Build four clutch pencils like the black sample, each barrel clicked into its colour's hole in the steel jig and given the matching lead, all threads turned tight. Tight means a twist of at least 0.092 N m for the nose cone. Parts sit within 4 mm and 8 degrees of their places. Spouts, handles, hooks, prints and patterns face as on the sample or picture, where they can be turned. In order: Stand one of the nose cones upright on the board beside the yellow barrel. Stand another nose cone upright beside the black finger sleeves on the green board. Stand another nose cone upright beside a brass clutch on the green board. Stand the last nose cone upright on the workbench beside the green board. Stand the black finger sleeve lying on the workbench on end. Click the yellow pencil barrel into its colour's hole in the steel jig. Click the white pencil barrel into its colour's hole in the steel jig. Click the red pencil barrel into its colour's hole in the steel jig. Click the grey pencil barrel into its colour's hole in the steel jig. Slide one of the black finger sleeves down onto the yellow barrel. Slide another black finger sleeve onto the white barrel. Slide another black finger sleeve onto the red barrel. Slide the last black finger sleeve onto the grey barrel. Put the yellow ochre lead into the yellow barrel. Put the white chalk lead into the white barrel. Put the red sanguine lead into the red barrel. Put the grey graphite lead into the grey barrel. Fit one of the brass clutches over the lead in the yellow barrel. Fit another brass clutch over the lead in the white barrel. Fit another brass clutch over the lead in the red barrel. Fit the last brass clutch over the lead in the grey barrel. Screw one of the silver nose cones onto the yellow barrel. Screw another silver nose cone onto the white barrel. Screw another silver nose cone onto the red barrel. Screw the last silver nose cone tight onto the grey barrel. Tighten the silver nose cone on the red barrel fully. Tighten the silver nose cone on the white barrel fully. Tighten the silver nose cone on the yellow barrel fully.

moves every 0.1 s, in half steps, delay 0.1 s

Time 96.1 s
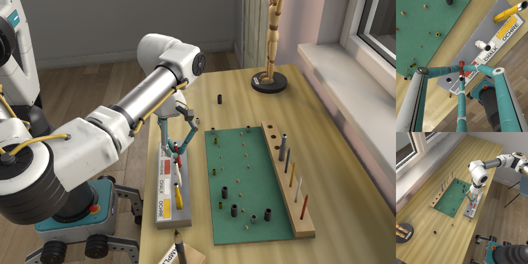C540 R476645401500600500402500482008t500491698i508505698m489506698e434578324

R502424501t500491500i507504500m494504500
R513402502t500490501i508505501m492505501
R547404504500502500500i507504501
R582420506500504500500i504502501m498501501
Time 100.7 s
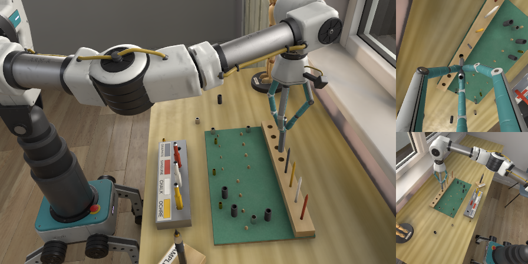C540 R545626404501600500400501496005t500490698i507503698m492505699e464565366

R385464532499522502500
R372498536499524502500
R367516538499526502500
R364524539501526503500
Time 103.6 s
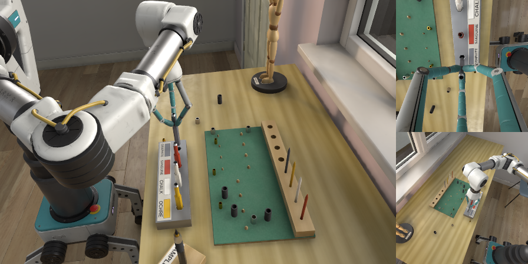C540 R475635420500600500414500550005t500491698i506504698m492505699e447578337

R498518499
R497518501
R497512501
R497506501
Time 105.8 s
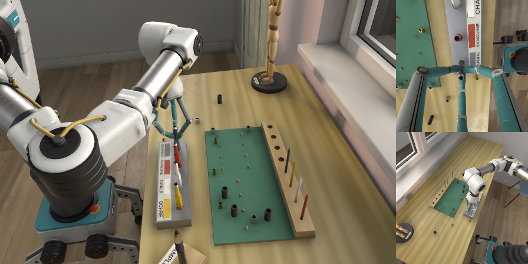C540 R474645419500600500414500551004t500490698i504506698m493505698e445583336

R498500499t500499500i501500500m499500500
R498494499
R497478501t500499500i501500500m499500500
R497456501t500498500
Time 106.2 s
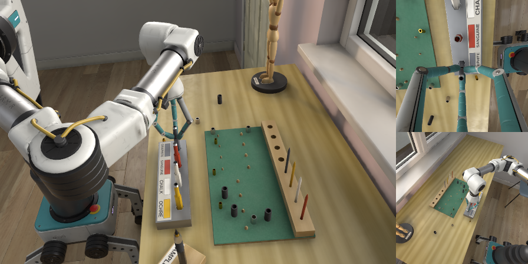C540 R474645419500600500414500551009t500489698i506507698m490506698e445582336

R500428500t500492500i510504500m493504500
R506408492t500492501i511504501m491505501
R525418466500498500500t500493501i510503501e490458480
R548446436m497501501
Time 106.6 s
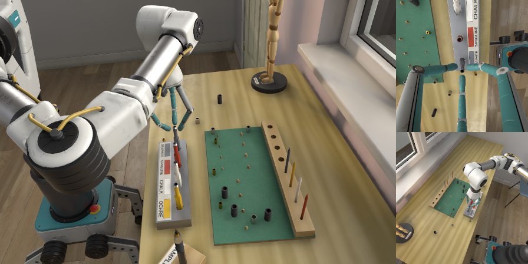C540 R476633417500600500414500551027t500481699i516511699m482511699e446577336

R566490412500498500500
R573524402500496500500t500499500
R573550402i501500500
R574562405500496500500
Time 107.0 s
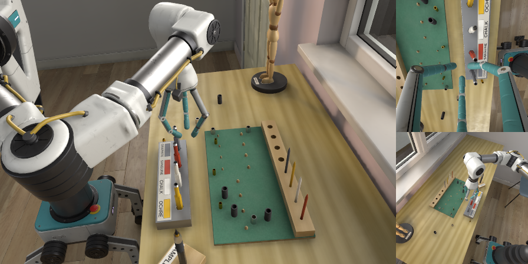C540 R487634402499600500413499550029t500479699i518511699m482511700e440576329

R572566406498496499500
R572568406
R567566410499496497500
R561560418
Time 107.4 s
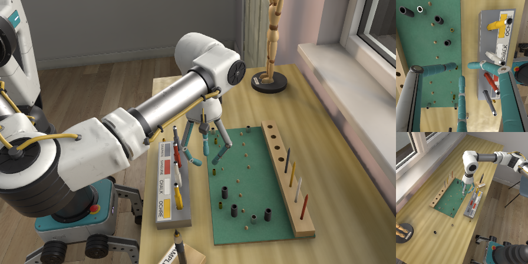C540 R500645387499600500412499548030t500479699i519511699m482511700e436578326

R548548436
R536534453
R519518474
hold
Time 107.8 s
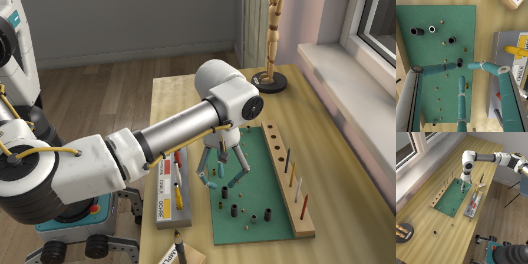C540 R507652377499600500412499547030t500479699i519511699m482511700e434580325

R501500498
hold
hold
R499514502t500504500i496498500m504498500
R498528504t500504499i495497499m505497499
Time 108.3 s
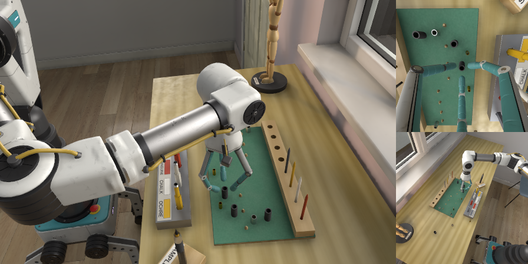C540 R507653377500600500412500547028t500479699i518511699m482510700e434580325

R498540504t500501500i499499500m502499500
R498540504t500504500i497498500m504498500
R498528504i497498501
Rm504498500
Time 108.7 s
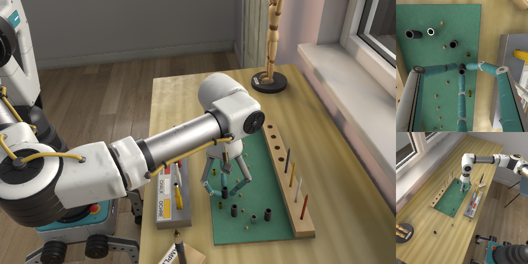C540 R507660377500600500412500547018t500485699i514508699m487508699e434583325

Ri499499500m501499500
Rt500506498i493496497m507495497
Rt500510497i488493495m513492495
Rt500512496i485492494m516491494
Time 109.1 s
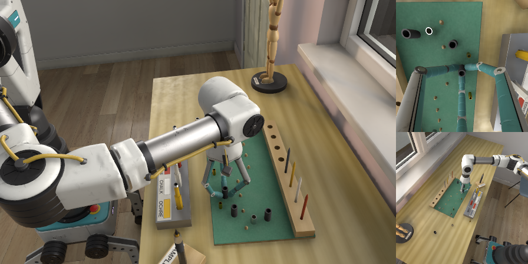C540 R507661377500600500412500547012t500487699i511506699m490506699e434583326

Rm514492494
Rt500509497i488493495m510494496
Rt500507498i491494496m508496497
Ri491493496
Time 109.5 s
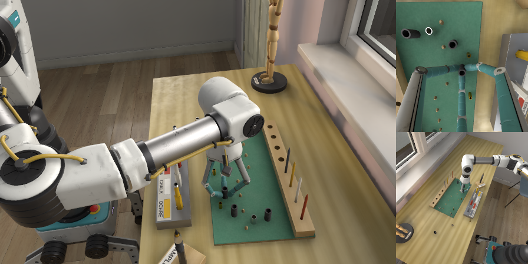C540 R507661377500600500412500547011t500487699i511507699m491505699e434583326

R497488501
R497472501m508495497
R491450500500498500500
R483426499500496500500
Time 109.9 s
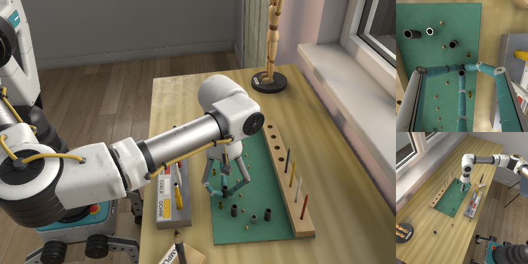C540 R507657377500600500412500547011t500487699i511506699m491506699e434582325

R464408492500492500500
R442400486500488500500
R419406479500484500500e448460455
R403416476500482500500e432460448
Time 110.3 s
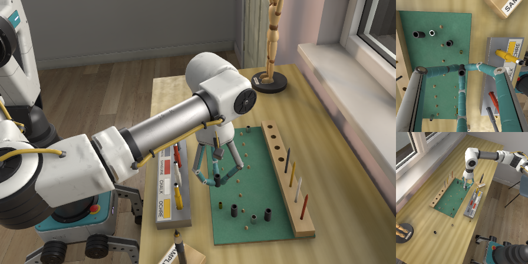C540 R499643375500600500409500542011t500487699i511506699m491506699e429576320

R395430474499480502500t500508497i489493496m510494496
R398442476499480502500t500510497i488492495m511494496
R412454480499482502500t500511496i486491494m513493495
R432464485499486502500t500509497i488492495m510494496
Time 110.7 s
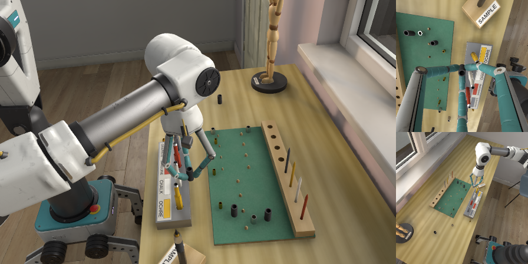C540 R483632371501600500405501531011t500488698i511506699m491506699e417571312

R453474491t500507498i491493496m508495497
hold
hold
R495496502
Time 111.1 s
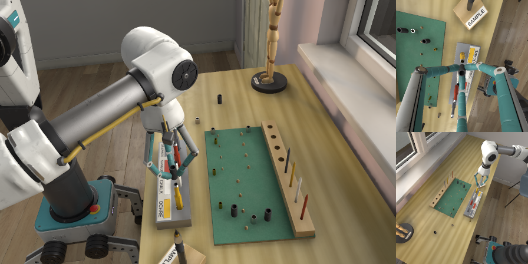C540 R478630369500600500404500528011t500487699i512506699m491506699e413570310

hold
hold
R500500496
R502502490
R502504486
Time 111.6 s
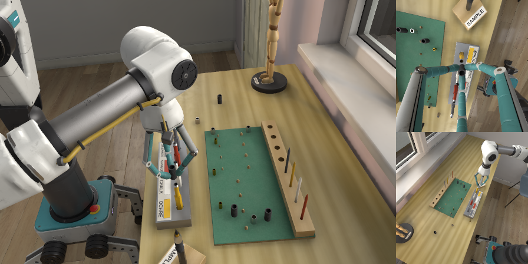C540 R478630369500600500404500528011t500487699i512506699m491506699e413570310

R502506487
R502510492
R499514497
R499516502
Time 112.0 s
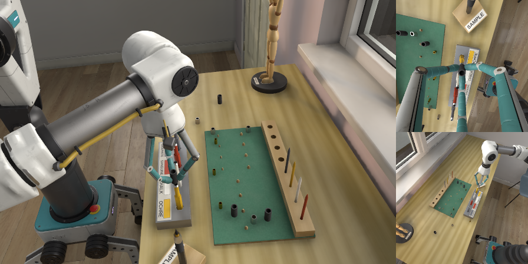C540 R478631367500600500404500528011t500487699i512506699m491506699e412570309

R497516501
hold
R497504501
hold
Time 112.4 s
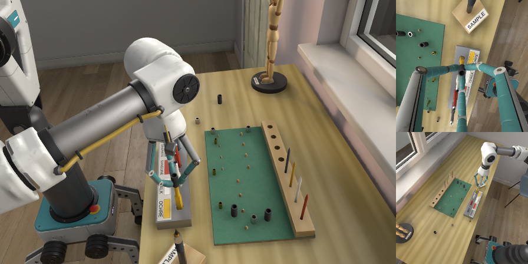C540 R478634367500600500404500528011t500487699i512506699m491506699e411570309

Rt501509497i489493496m509494497
Rt501510497i487492495m511493496
Rt501511496i486491494m512493495
R498500504t501516494i480487491m519489492
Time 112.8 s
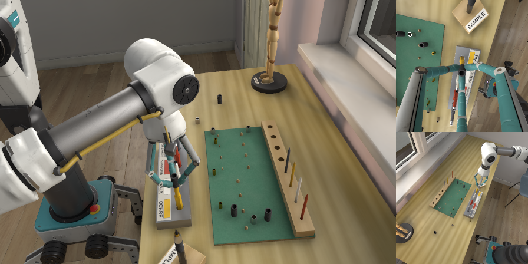C540 R478634367500600500404500528011t500487699i511506699m491505699e411570309

Rt501518493i478486490m520488491
hold
R497500501t501517494m520489491
R497502501
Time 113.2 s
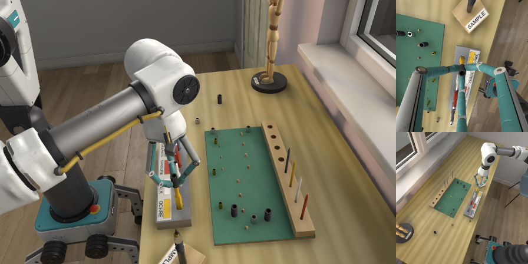C540 R478634367500600500404500528010t500488698i511506699m492505698e411570309

hold
R497504501
R499506502
R499510502
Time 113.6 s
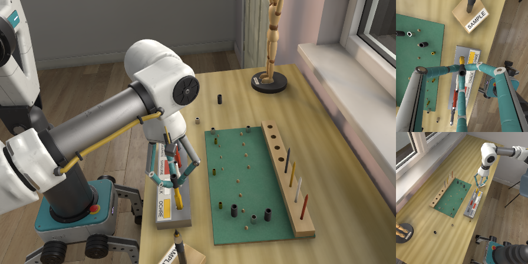C540 R478634367500600500404500528010t500488698i511506699m492505698e411570309

R499514502t501516494i478485490m521490491
R497514501
R497510501
hold
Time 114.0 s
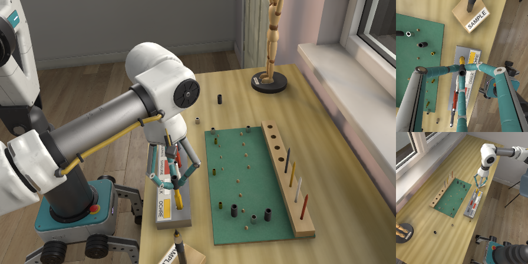C540 R478636367500600500404500528010t500488698i512506699m492505698e411571309

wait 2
R497498501t500508497i489493496m510495496
R497496501t500499500i499500500m500500501
R497494501i501500500m499500500
R497492501t500499500i501501500m499501500
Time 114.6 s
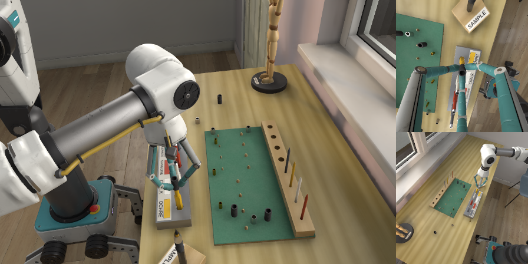C540 R478636367500600500404500528013t500486698i513507699m491506699e411571309

R497478501t500499500i502501500m499501499
R498462499t500501500i499500500m501500500
R498450499t500501500i499500500
R498448499m501499500
